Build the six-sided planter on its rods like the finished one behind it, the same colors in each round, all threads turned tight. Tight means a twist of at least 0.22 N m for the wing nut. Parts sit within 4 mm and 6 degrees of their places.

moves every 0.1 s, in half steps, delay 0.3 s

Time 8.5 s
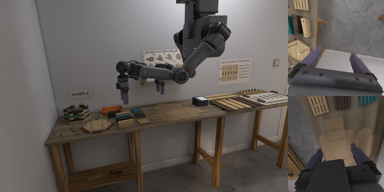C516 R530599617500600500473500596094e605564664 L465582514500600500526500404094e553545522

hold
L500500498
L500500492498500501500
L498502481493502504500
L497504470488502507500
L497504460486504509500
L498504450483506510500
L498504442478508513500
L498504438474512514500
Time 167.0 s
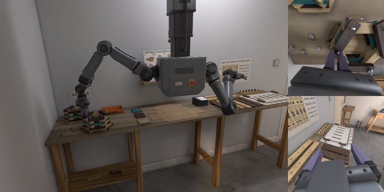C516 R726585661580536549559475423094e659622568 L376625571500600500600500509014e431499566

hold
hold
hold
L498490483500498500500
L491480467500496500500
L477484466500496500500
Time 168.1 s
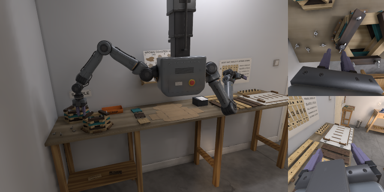C516 R726585661579536549559475423094e658623568 L373622565500600500600500502033e431499564

L512500561
L532500539500496500500
L541500508500494500500
L543502484502494500500
L535502455
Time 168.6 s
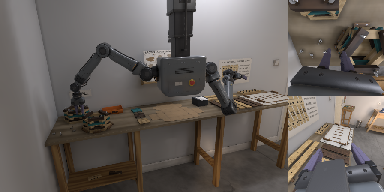C516 R726585661580536549559475423094e659622568 L367623576500600500600500507033e429502568

L517502436500496498500
L493502437499494498500
L469500458500496500500
L458500486500496500500
L456500514498496501500
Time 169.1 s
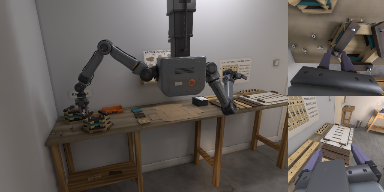C516 R726585661579536549559475423094e658622568 L376623569500600500599500512033e433497564

L465500543498496501500
L483500562500494500500
L506500559
L528500540500496500500
L542500512500494500500
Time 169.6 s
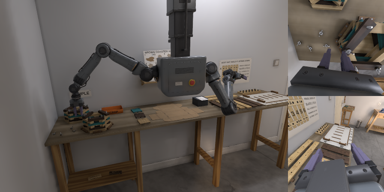C516 R726585660579536549559475423094e658622568 L367623568500600499599500516034e429503565

L546500488
L538502460502496499500
L521502437500494500500
R500500498 L499502436498494500500
L475500457500496500500
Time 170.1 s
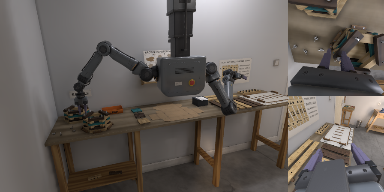C516 R726585661579536549559475423094e658622568 L373623575500600500598500520033e431499566

L461500484500496500500
L455500508500496500500
L461500536500496500500
L475500560500496500500
L500500562500494502500
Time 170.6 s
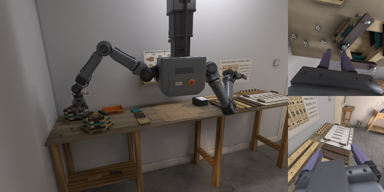C516 R726585661579536549559475423094e658623568 L372623564500600500597500524034e431500562

L522500544500494502500
L539500518500496500500
L547502493502496499500
L541502465502496499500
L529502439500496500500
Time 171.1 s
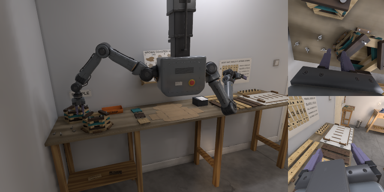C516 R726585661579536549559475423094e658622568 L368623575499600499596501529033e429502566

L505502435498494500500
L480500454
L461498480500496498500
L454498503500494500500
L457498533
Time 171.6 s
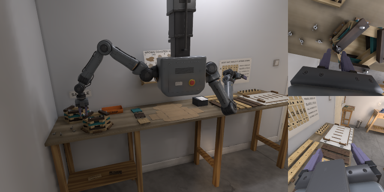C516 R726585660580536549559475423094e658623568 L376624565499600500594501533034e432498561

L470500557500496502500
L494500560500496500500
L518500545500494500500
L536500521
L545502502502496500500
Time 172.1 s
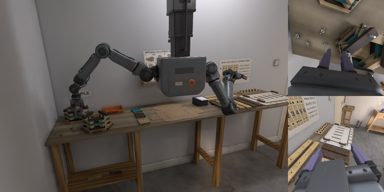C516 R726585660579536549559475423094e658622568 L366623569500600500593500536033e429503563

L533502498
hold
L502500499
hold
hold
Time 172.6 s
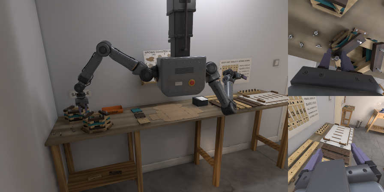C516 R726585661580536549559475423094e658622568 L374624575499600500592500540033e431500563

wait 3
L508504485
L512508474
L513512479
L510510494498500500474
L503506503
